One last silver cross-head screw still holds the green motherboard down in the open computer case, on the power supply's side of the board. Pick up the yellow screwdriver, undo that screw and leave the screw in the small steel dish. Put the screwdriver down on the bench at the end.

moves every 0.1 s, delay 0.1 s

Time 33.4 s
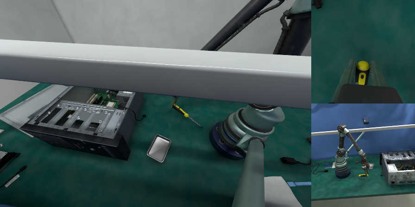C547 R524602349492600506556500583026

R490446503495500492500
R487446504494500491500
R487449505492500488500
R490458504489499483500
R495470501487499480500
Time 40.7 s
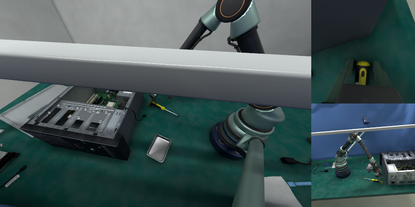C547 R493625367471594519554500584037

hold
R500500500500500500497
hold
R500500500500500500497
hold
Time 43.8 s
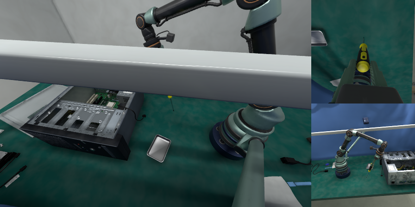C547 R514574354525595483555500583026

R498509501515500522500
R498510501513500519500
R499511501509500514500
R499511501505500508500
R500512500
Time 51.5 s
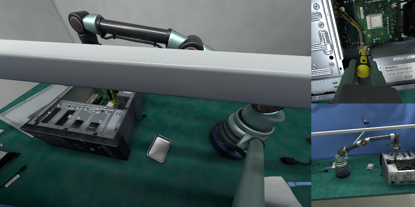C547 R449575340496600501566502575025

R500500500497557500500
R500500499497557501500
R500500499497557501500
R500499499497556501500
R499500500497556501500
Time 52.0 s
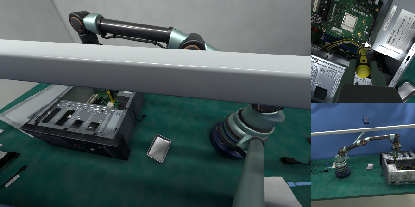C547 R449575340496600501600504492025

R499500500497557501500
R500500500497557501500
R500500499497557501500
R500500499497557500500
R500500499497556500500
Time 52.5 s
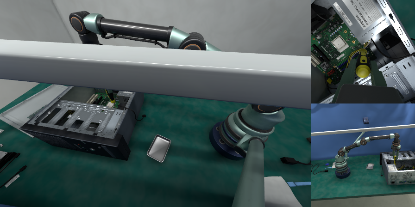C547 R449575340495600501544503410025

R500500500497552501500
R500500500498534501500
hold
hold
hold
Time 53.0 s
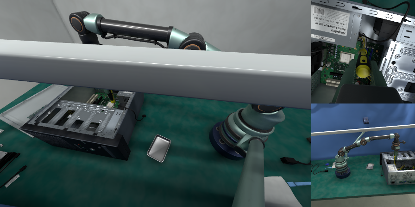C547 R449575340495600501495501400025

R500502499
R500506499
R500509499
R500510499
R500510499500491499500
R500509499500474499500
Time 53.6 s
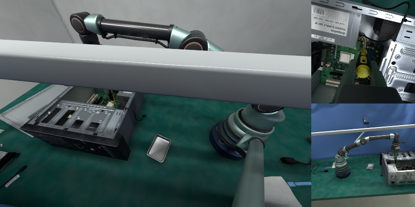C547 R449575340495600501496501400025

R500509499501462499500
R500508499501457499500
R500508499501456499500
R500508499501456499500
R501509499501456499500
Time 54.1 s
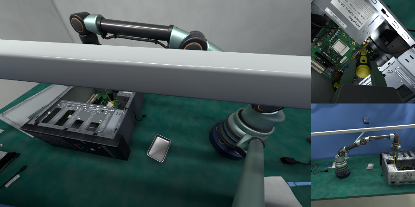C547 R449575340495600501567505426025

R501509499501456499500
R501508500501456499500
R500508500501456498500
R500508500501456498500
R501508499501456499500
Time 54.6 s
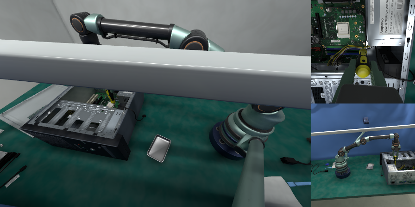C547 R449575340495600501599505487025

R501509499501456499500
R501509499501456499500
R501508499501456499500
R501508499501456499500
R500508500501457498500
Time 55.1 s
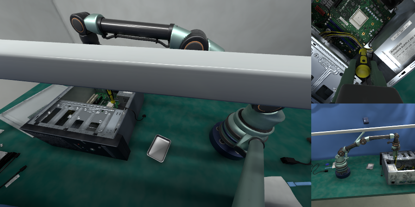C547 R449575340494600501575503567025

R500509500501457498500
R501508499501456499500
R501508499501456499500
R501508499501456499500
R500508499501456499500
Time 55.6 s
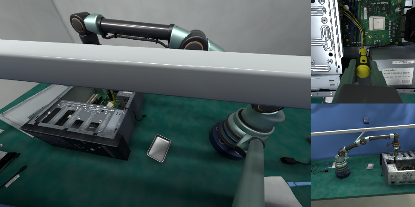C547 R449575340495600501506499600025

R500509499501456499500
R500509499501456498500
R501509500501456499500
R501509499501456499500
R501508499501456499500
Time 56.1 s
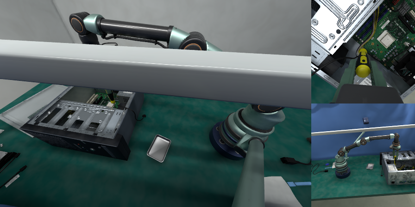C547 R449575340494600501434495575025

R501508499501456498500
R501509500501456498500
R501509500501456498500
R501509499501456499500
R501509499501456499500
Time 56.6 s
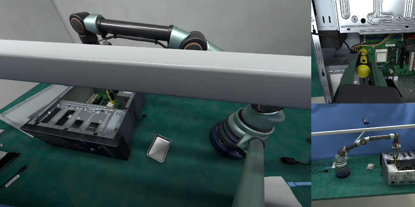C547 R449575340494600501400494507025

R501508499501456498500
R501508500501456498500
R501508499501457498500
R501509499501457499500
R501509499501456499500
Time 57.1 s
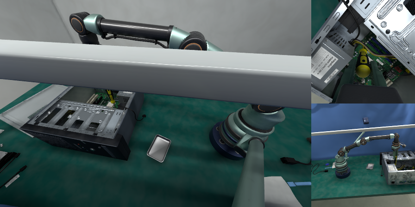C547 R449575340495600501419497441025

R501509500501459499500
R501508500500473499500
R501508500500489499500
hold
hold
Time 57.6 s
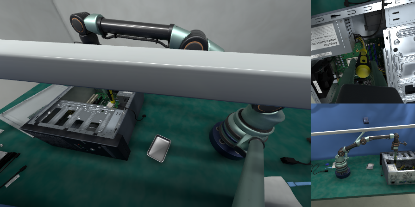C547 R449575340494600502455499411025

hold
R501500500
R501500499499503499500
R501499499498523499500
R500499499497544500500
R500498499497555501500
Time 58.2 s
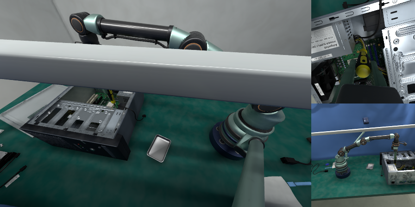C547 R449575340496600501436498423025

R499499499497557501500
R499499500497558501500
R499500500497558501500
R499500500497558501500
R499500500497557500500
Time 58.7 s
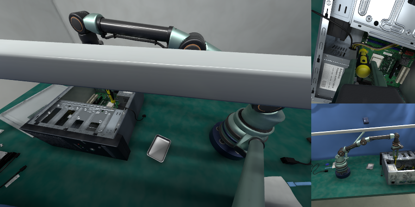C547 R449575340495600501404495526025

R499500500497557500500
R500500500497558501500
R501500500497558501500
R501499500497558500500
R500500500497558500500
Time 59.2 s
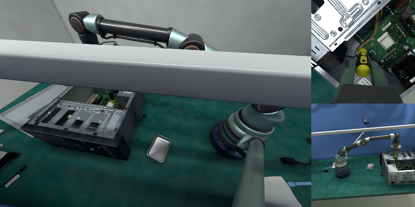C547 R449575340495600501475498597025

R500500500497557500500
R501500500497557501500
R501500500497558501500
R500500500497558501500
R500500499497558500500
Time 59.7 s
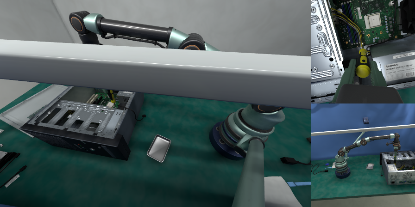C547 R449575341495600501563502577025

R501500499497557501500
R500500499497557501500
R500499500497557501500
R500500499497557501500
R500500499497558501500
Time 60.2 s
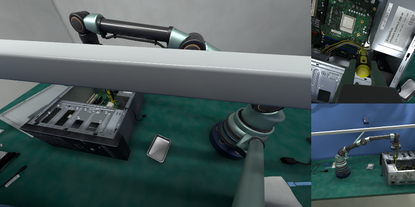C547 R450575340496600501596505474025

R500500499497558501500
R500500499497557501500
R500500499497557500500
R500500499497557500500
R500501499497554501500
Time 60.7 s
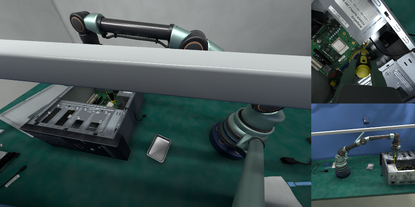C547 R450575340496600501526502403025

R500501499498535501500
R500500499499513500500
hold
R500500500
hold
